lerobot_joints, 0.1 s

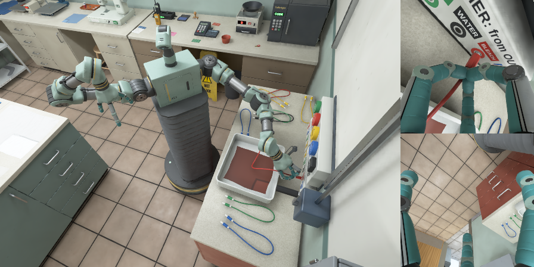R joints 166 69 -110 123 -106 158 119, 216 -348 440, 0 1 -100, 57 82 1, 142, tips 0 -82 147, 71 41 147, -71 41 147. L joints 71 30 -73 65 54 -88 -82, 747 341 109, 59 41 -69, 59 36 72, 0, tips 0 7 131, 7 -4 135, -9 -4 135. Torso joints 436. Base. Camera 1024 -221 1132, -58 19 -79, 41 91 -8
{"right_j1.pos": 166.1, "right_j2.pos": 68.7, "right_j3.pos": -110.3, "right_j4.pos": 123.1, "right_j5.pos": -106.1, "right_j6.pos": 158.0, "right_j7.pos": 118.7, "right_grip.pos": 100, "right_thumb_x.pos": 0.0, "right_thumb_y.pos": -81.8, "right_thumb_z.pos": 146.7, "right_index_x.pos": 70.7, "right_index_y.pos": 40.8, "right_index_z.pos": 146.7, "right_middle_x.pos": -70.7, "right_middle_y.pos": 40.8, "right_middle_z.pos": 146.7, "left_j1.pos": 71.2, "left_j2.pos": 29.9, "left_j3.pos": -72.8, "left_j4.pos": 65.0, "left_j5.pos": 53.8, "left_j6.pos": -87.6, "left_j7.pos": -82.5, "left_grip.pos": 0, "left_thumb_x.pos": 0.0, "left_thumb_y.pos": 6.6, "left_thumb_z.pos": 131.2, "left_index_x.pos": 7.2, "left_index_y.pos": -4.0, "left_index_z.pos": 135.3, "left_middle_x.pos": -9.1, "left_middle_y.pos": -3.5, "left_middle_z.pos": 135.2, "t1.pos": 435.7, "forward.pos": 0.0, "left.pos": 0.0, "turn_left.pos": 0.0}

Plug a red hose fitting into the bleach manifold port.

{"right_j1.pos": 165.2, "right_j2.pos": 68.3, "right_j3.pos": -109.7, "right_j4.pos": 123.0, "right_j5.pos": -105.5, "right_j6.pos": 157.3, "right_j7.pos": 119.6, "right_grip.pos": 100, "right_thumb_x.pos": 0.0, "right_thumb_y.pos": -81.8, "right_thumb_z.pos": 146.7, "right_index_x.pos": 70.7, "right_index_y.pos": 40.8, "right_index_z.pos": 146.8, "right_middle_x.pos": -70.7, "right_middle_y.pos": 40.8, "right_middle_z.pos": 146.8, "left_j1.pos": 71.2, "left_j2.pos": 30.1, "left_j3.pos": -73.2, "left_j4.pos": 63.0, "left_j5.pos": 52.0, "left_j6.pos": -85.5, "left_j7.pos": -83.4, "left_grip.pos": 0, "left_thumb_x.pos": 0.0, "left_thumb_y.pos": 5.6, "left_thumb_z.pos": 130.2, "left_index_x.pos": -4.8, "left_index_y.pos": 2.1, "left_index_z.pos": 127.3, "left_middle_x.pos": 3.9, "left_middle_y.pos": 2.5, "left_middle_z.pos": 127.2, "t1.pos": 435.7, "forward.pos": 0.2, "left.pos": 0.1, "turn_left.pos": 0.0}
